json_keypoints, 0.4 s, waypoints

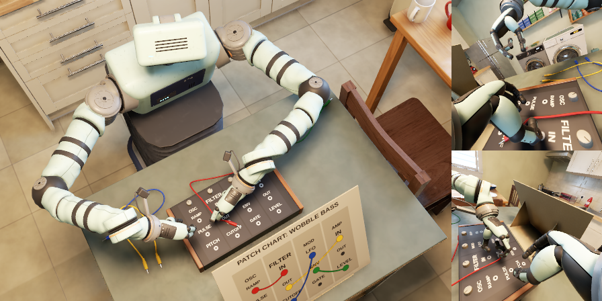R 573 -188 175, -29 41 -87, 81 59 0, 12, tips 13 22 104, 13 56 105, 5 37 62. L 551 -92 83, -18 -34 -92, -58 79 -18, 19, tips 14 -17 90, 14 -61 91, 5 -37 62. Base. Camera 988 -278 1414, -40 21 -89, 50 87 -2
{"right": {"points": [607.7, -237.1, 279.1, 559.8, -197.9, 175.1, 585.5, -179.1, 175.2], "thumb": [12.7, 22.1, 104.2], "index": [12.8, 56.4, 105.2], "middle": [5.4, 36.7, 62.5]}, "left": {"points": [572.5, -50.7, 193.8, 539.7, -76.2, 79.5, 562.5, -107.4, 86.7], "thumb": [13.8, -17.1, 90.4], "index": [14.0, -61.2, 91.1], "middle": [5.4, -36.9, 61.9]}, "base": [0.0, 0.0, 0.000]}

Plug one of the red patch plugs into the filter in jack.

{"right": {"points": [607.6, -237.1, 279.4, 559.6, -197.9, 175.4, 585.5, -179.0, 175.5], "thumb": [12.8, 22.7, 104.4], "index": [12.3, 56.3, 105.0], "middle": [5.3, 36.1, 61.7]}, "left": {"points": [600.7, -64.3, 207.1, 588.2, -48.4, 87.2, 612.5, -79.3, 87.0], "thumb": [13.9, -17.0, 90.3], "index": [13.6, -60.8, 91.0], "middle": [5.4, -36.9, 62.0]}, "base": [0.0, -0.2, 0.000]}
